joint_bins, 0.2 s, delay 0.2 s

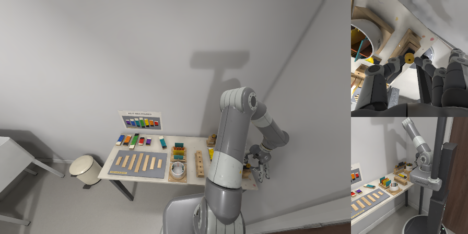R joints 18 48 -50 110 29 63 48, 324 -400 152, -5 11 -99, -92 -38 0, 23, tips 0 -24 175, 30 108 170, 0 22 177, -30 98 176. Torso joints 867. Base. Camera 23 146 923, 73 -10 -67, -13 -99 0

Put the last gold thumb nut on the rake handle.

129 130 129 128 130 127 128 14 128 128 128 128 128 128 128 128 128 128 128 128 128 128 128 128
